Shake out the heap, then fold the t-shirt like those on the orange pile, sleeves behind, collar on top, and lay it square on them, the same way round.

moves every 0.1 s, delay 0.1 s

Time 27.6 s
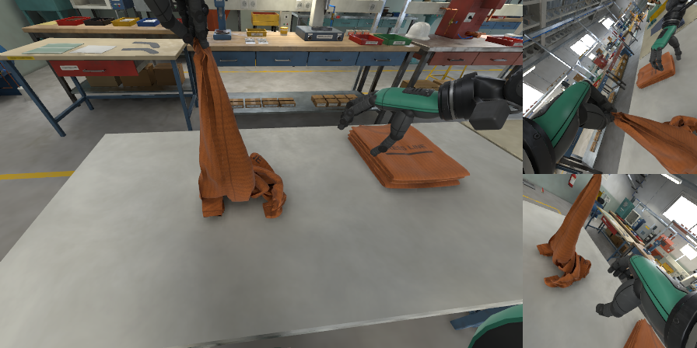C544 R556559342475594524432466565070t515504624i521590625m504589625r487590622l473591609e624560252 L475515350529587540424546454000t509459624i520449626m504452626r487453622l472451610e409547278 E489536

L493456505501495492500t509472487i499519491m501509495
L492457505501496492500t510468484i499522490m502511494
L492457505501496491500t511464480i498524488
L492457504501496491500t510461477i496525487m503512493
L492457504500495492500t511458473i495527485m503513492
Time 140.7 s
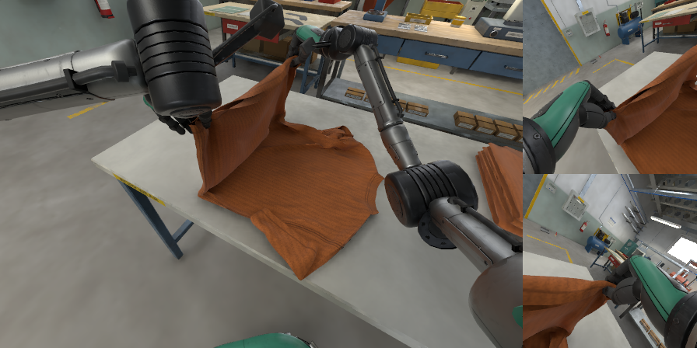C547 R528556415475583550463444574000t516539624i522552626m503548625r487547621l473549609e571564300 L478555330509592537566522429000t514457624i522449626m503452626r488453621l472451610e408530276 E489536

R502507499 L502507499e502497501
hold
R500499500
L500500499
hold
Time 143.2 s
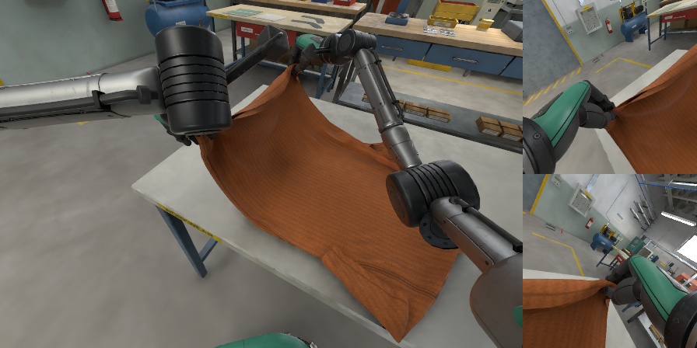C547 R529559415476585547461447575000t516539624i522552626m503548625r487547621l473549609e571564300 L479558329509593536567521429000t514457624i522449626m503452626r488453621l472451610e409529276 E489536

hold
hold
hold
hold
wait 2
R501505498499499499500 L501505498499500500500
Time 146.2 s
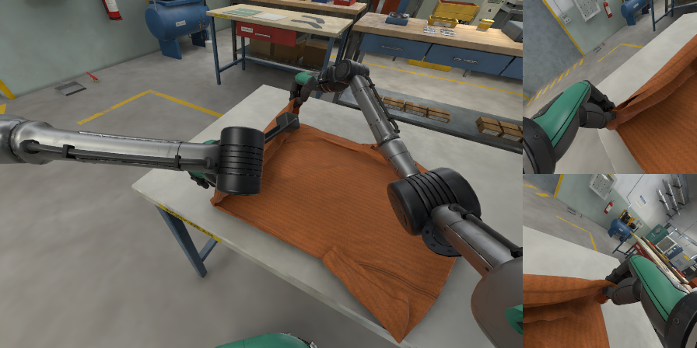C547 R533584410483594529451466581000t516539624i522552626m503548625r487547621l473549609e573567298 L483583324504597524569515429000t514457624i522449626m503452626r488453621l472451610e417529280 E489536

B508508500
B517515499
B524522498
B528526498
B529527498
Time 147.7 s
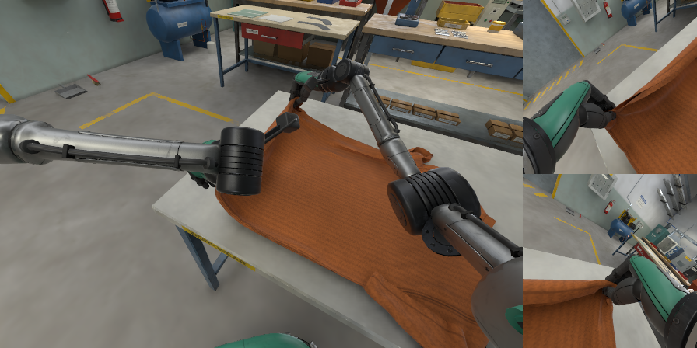C547 R533584410483594529451466581000t516539624i522552626m503548625r487547621l473549609e573567298 L484583324504597524569515429000t514457624i522449626m503452626r488453621l472451610e417529280 E489536

hold
hold
hold
hold
hold
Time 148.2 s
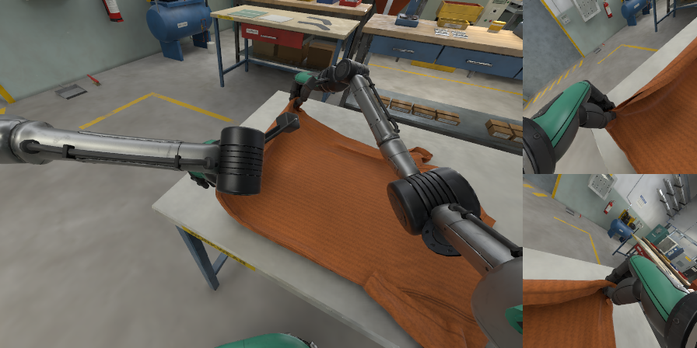C547 R533584410483594529451466581000t516540624i522552626m503548625r487547621l473549609e573567298 L483583324504597524569515429000t514457624i522449626m503452626r488453621l472451610e417529280 E489536

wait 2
R497503501 L497504501499499500500
R494507502499501500500 L495508503498498500500
R492512504499502499500 L493513504497498500500
R490514505499502499500 L491515505496497500500
R489516505499502500500 L490516505495497500500
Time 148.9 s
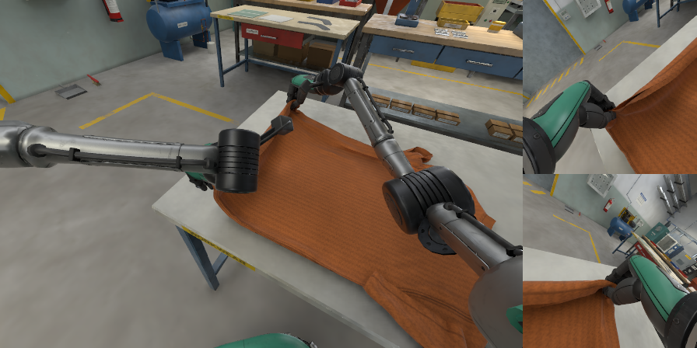C547 R530588412484595528453468582000t516540624i522552626m503548625r487547621l473549609e570567299 L481588326503598520571512430000t514457624i522449626m503452626r488453621l472451610e416531280 E489536

R490515505499503500500 L491516505495497500500
R491516504499503499500 L492517505495497500500
R492516504499502499500 L492517505495496501500
R492517504498501499500 L493517505496497501500e502505501
R493517504 L494517504496498500500e502504501
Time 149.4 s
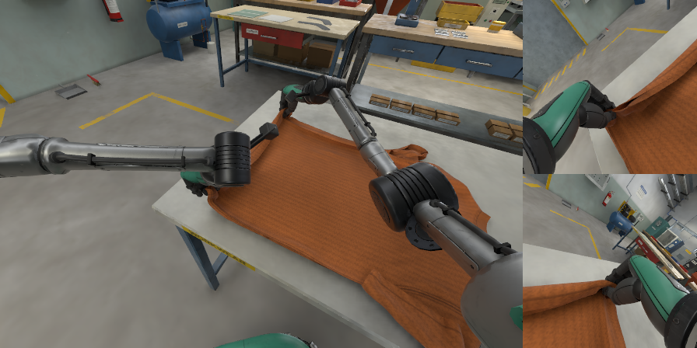C547 R526597414486596526456470585000t516540624i522552626m503548625r487547621l473549609e564566300 L476597328501599511575507434000t515457624i522449626m503452626r488453621l472451610e416536280 E489536

R495515502499500499500 L495514503496498500500
R497510501499500499500 L497510501497498500500
R499504501 L499505500
hold
hold
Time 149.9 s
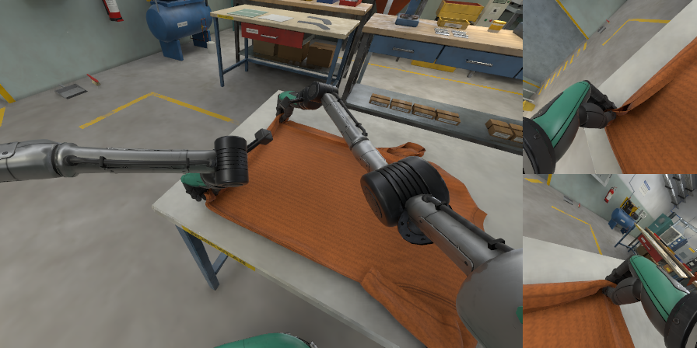C547 R525602415487596525455472585000t516540624i522552626m503548625r487547621l473549609e561565301 L475602329501600507576504435000t515457624i522449626m503452626r488453621l472451610e416537280 E489536

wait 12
Rt506540476i496473486m502489493r500501501l499501500 Lt507460475i496526487m502512492r500499500l500499500
Rt503524488i498488494m501500497r499510502l498507501 Lt504477488i498512495m501500497r499490502l498491501
Rt500494499i499510499m500516500r498524502l498520502 Lt501508499i499488500m500484500r499480502l498478501
Rt499477501i499521500m501526500r499524500l500527500 Lt500525500i500477499m500474500r499470501l500472500
Rt500473501i499521499m501524500r501516499 Lt500530501i499477499m501477499r501479499l502479499
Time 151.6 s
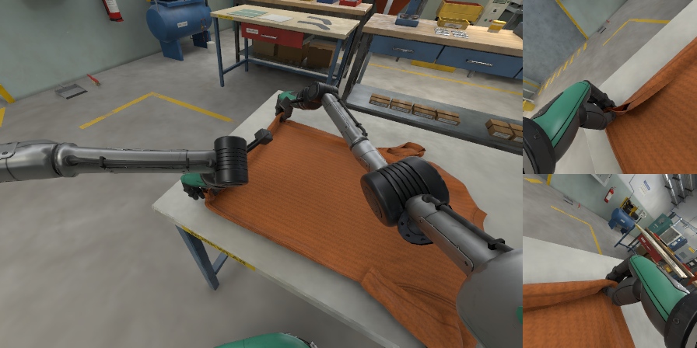C547 R525602415487596525455472585011t515535623i521561626m503562625r486567623l471567611e561565301 L475602329501600507576504435009t515462623i522439626m503438626r487434623l470432611e416537280 E489536

Rt500478501i500519499m501516500r502510498l502510499 Lt500524501i499481499m501484499
Rt500492500i500508499m500506500r501506499l501505499 Lt500509501i499493500m500494500l501496499
Rt500499500i500502500m500501500 Lt500501500
Rt500502500r500502500 Lt500498500i500501500
hold
hold
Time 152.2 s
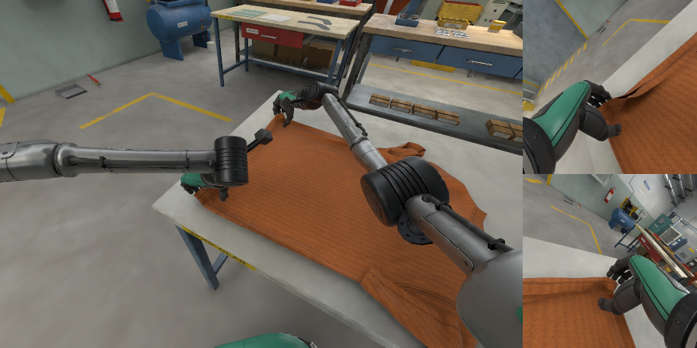C547 R525602415487596525455472585045t515517624i521577625m504577625r487577621l473579609e561565301 L475602329501600507576504435045t515483624i521423625m504423625r488423622l472421609e416537280 E489536

R500500499
hold
R500500500
hold
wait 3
R498500500 L499500501
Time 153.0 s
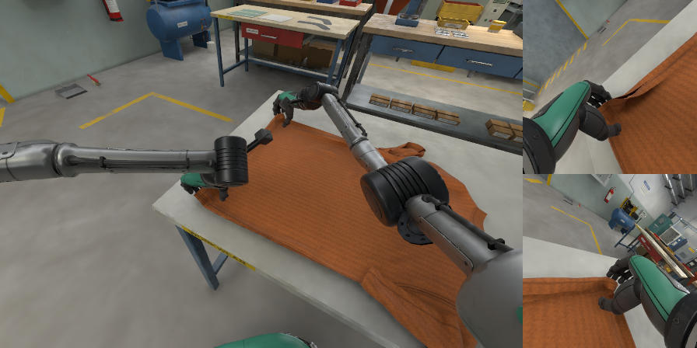C547 R525602415487596525455472585045t515517624i521577625m504577625r487577621l473579609e561565301 L475602329501600507576504435045t515483624i521423625m504423625r488423622l472421609e416537280 E489536

R494500502501500500500 L494500504
R488499505502501501500 L489499506
R482498506505501502500 L484499509
R478498507507501503500 L481498510
R478499506507502504500 L479498510
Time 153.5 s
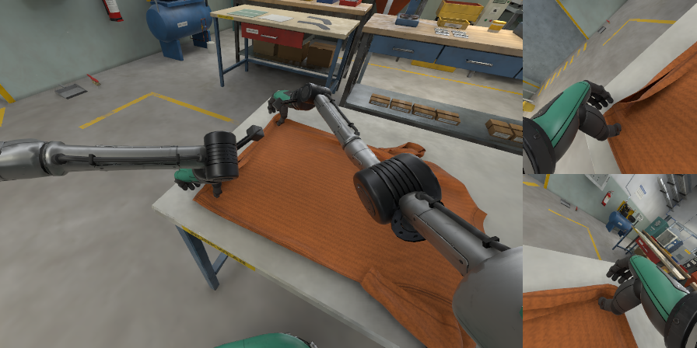C547 R517602417485594531457466584045t515517624i521577625m504577625r487577621l473579609e557564302 L468602333501600507576504436045t515483624i521423625m504423625r488423622l472421609e412537278 E489536

R478496505507502504500 L480496510
R480494503507501503500 L481493510
R482489502506501503500 L483489509e491491494
R488484499504501502500 L488483506
R493480496502501501500 L493478504500501501500
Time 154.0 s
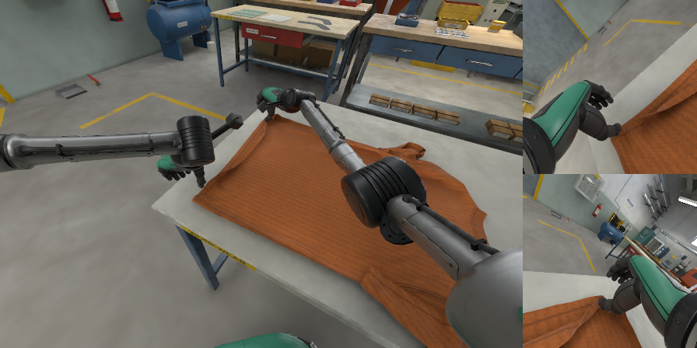C547 R507597420480589541461455580045t515517624i521577625m504577625r487577621l473579609e553566301 L459597338502600507576504436045t515483624i521423625m504423625r488423622l472421609e407534274 E489536

R499479493 L499478501501506501500
R503478491499501500500 L503479500503509501500
R507479489498502499500 L506481499503510501500
R508480487497502499500 L508482499502510500500
R510481487 L508482499502509500500e496490496
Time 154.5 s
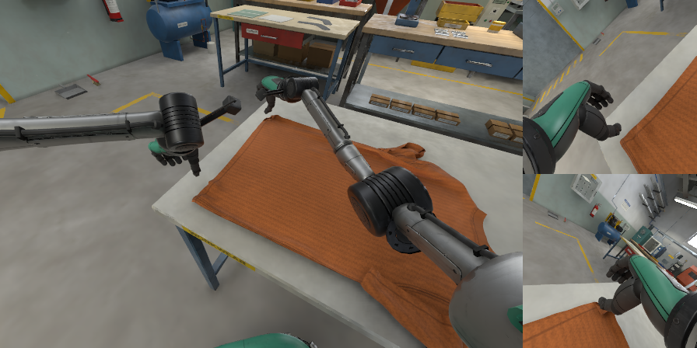C547 R509586415482590540463456582045t515517624i521577625m504577625r487577621l473579609e558570299 L461587338501599510566507425045t515483624i521423625m504423625r488423622l472421609e404529272 E489536

R511482487498501499500 L508484498502507500500e499490498
R512482487498501499500 L509484498502507501500
R511483487498501499500 L509484498502507501500
R511482487498501499500 L509484499502506500500
R511482487 L509485498501506500500
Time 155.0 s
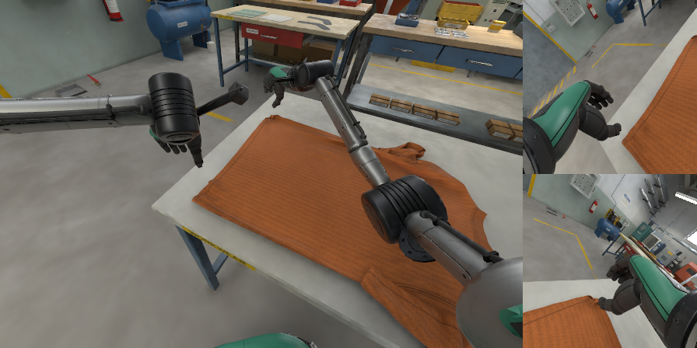C547 R515577408484591537464459584045t515517624i521577625m504577625r487577621l473579609e564572297 L465578337502599514556510418045t515483624i521423625m504423625r488423622l472421609e403525271 E489536

R512482487498501499500 L510485498501506500500
R512483486 L510484498502505500500
R512482486498501500500 L510484499502505500500
R511484487 L509486498501505500500
R509486491499501499500 L507489498501504500500
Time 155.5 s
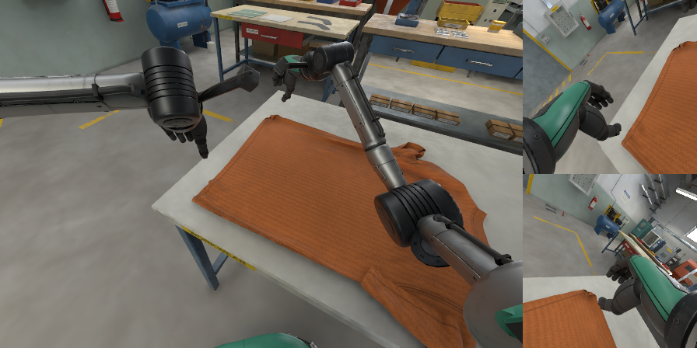C547 R521568400485592535466462586045t515517624i521577625m504577625r487577621l473579609e570573296 L471570337503599516547512413045t515483624i521423625m504423625r488423622l472421609e403522271 E489536

R506491494 L505492499501503500500
R502495497
hold
hold
hold
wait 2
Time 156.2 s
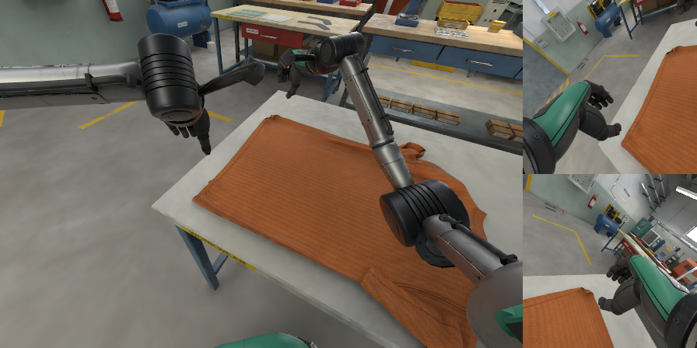C547 R522566399486593535466463586045t515517624i521577625m504577625r487577621l473579609e571572296 L472568337504599517545513412045t515483624i521423625m504423625r488423622l472421609e404522271 E489536

B500501496
B500501487
B500502474
B499503462
B499504450
R501499499 B499504441
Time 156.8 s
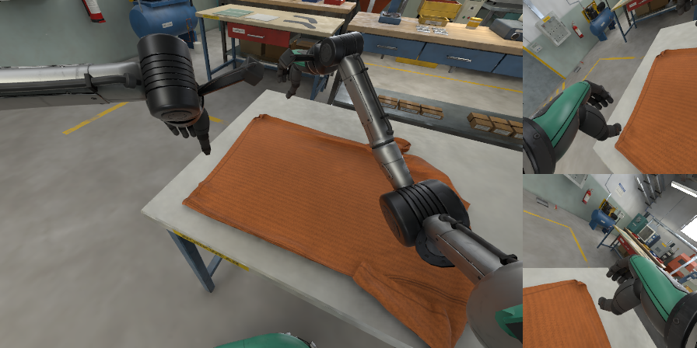C547 R522566399487593535466463586045t515517624i521577625m504577625r487577621l473579609e573572294 L472568337504599517545513412045t515483624i521423625m504423625r488423622l472421609e405522273 E489536

B499505433
B499505427
B499506423
B499506421
L500499499 B499506422
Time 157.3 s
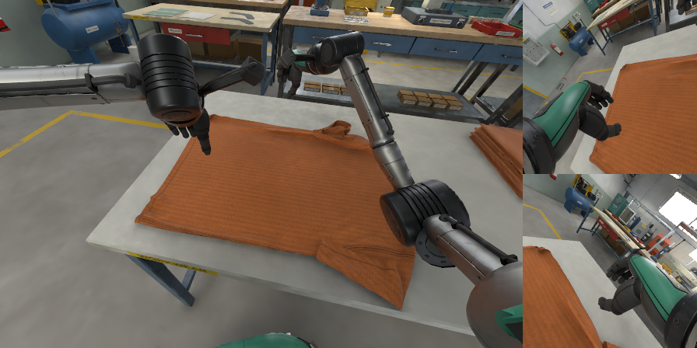C547 R523566399486593535466463586045t515517624i521577625m504577625r487577621l473579609e573572293 L472568337504599517545513412045t515483624i521423625m504423625r488423622l472421609e405522274 E489536

Le500496499 B499505425
B499505429
B499505436
B499504445
B499503455
